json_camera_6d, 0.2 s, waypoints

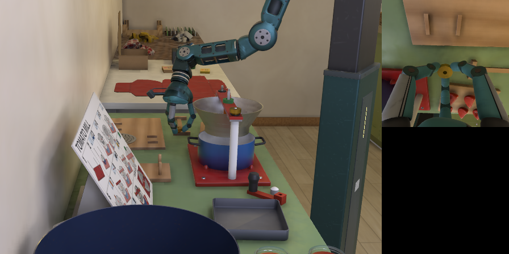R -44 4 1831, -2 96 30, 38 -27 88, 24, tips 0 -21 152, 18 10 152, -17 10 151. Base. Camera 1356, 2 -96 -30
{"arm": {"position": [-0.044, 0.004, 1.831], "rotation": [-0.923, -0.128, 0.362, 0.384, -0.267, 0.884], "gripper": 0.024, "thumb": [0.000, -0.021, 0.152], "index": [0.018, 0.010, 0.152], "middle": [-0.017, 0.010, 0.151]}, "base": [0.000, 0.000, 0.000]}

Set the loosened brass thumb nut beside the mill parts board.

{"arm": {"position": [-0.043, 0.032, 1.825], "rotation": [-0.926, -0.128, 0.356, 0.378, -0.264, 0.888], "gripper": 0.009, "thumb": [0.000, 0.001, 0.141], "index": [-0.005, -0.007, 0.137], "middle": [0.005, -0.006, 0.136]}, "base": [0.000, 0.000, 0.000]}
